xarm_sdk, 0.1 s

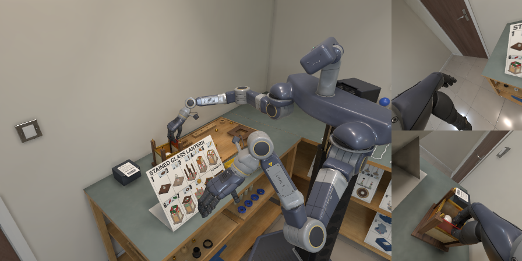R 550 -518 175, 6 -4 -100, 95 31 5, 0, tips 15 41 124, 24 53 126, 6 55 125, -11 42 56, -22 41 51. L 535 209 362, 0 0 -100, -100 0 0, 96, tips 15 12 123, 21 -106 124, 4 -106 125, -13 -107 122, -28 -104 102. Base. Camera 733 759 963, -20 -84 -49, -96 26 -4
right.set_servo_cartesian([549.6, -518.0, 175.4, 177.3, 3.0, 107.8])
right.set_gripper_position(0)
right.move_thumb(14.6, 40.6, 124.3)
right.move_index(24.4, 53.3, 125.5)
right.move_middle(5.9, 54.7, 124.8)
right.move_ring(-10.5, 42.4, 56.2)
right.move_little(-21.9, 41.4, 51.2)
left.set_servo_cartesian([534.8, 209.4, 362.1, 179.9, 0.0, -90.0])
left.set_gripper_position(850)
left.move_thumb(15.0, 12.0, 123.1)
left.move_index(21.1, -105.7, 124.2)
left.move_middle(4.0, -106.2, 125.3)
left.move_ring(-12.5, -106.9, 121.6)
left.move_little(-28.1, -104.4, 102.2)
base.move(0.0, 0.0, 0.0)

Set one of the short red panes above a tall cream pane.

right.set_servo_cartesian([549.9, -518.1, 175.4, 177.4, 3.0, 107.8])
right.move_thumb(14.7, 38.8, 124.3)
right.move_index(24.1, 54.9, 125.6)
right.move_middle(6.0, 56.3, 124.9)
right.move_ring(-10.7, 42.6, 55.8)
right.move_little(-21.2, 40.6, 51.9)
left.set_servo_cartesian([534.8, 209.4, 362.2, 179.9, 0.1, -90.0])
base.move(0.1, -0.1, 0.0)
